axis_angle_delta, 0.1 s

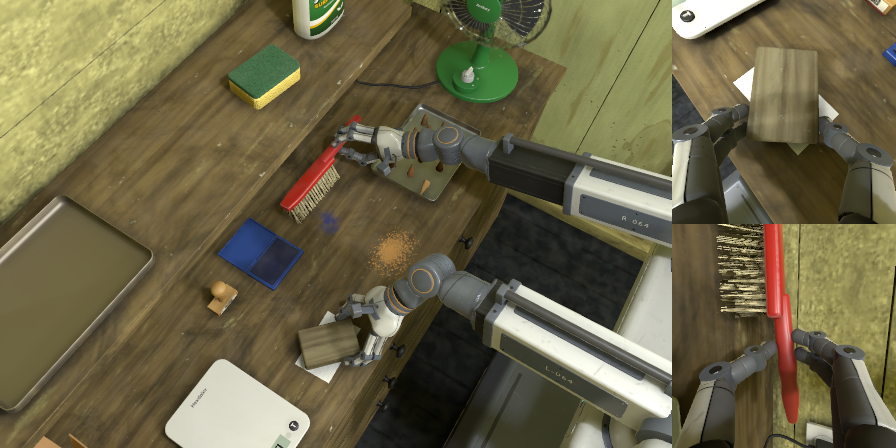R 807 -110 75, 90 31 -31, 31 6 95, 17, tips 0 -17 144, 12 16 146, -12 18 147. L 561 242 24, 39 44 -81, 75 -66 1, 73, tips 0 45 146, 12 -45 147, -12 -45 147. Camera 349 617 1171, 28 -43 -86, -83 -55 1

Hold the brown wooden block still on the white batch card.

right position: -0.7 1.5 2.9; rotation: 0.39 -0.79 0.47 5.3; gripper: 0.2; thumb: 0.0 2.5 -1.2; index: 0.0 -2.3 -1.1; middle: 0.0 -2.3 -1.0
left position: 0.0 0.0 0.0; gripper: 7.0; thumb: 0.0 0.5 0.0; index: 0.0 0.7 0.0; middle: 0.0 -0.1 0.0
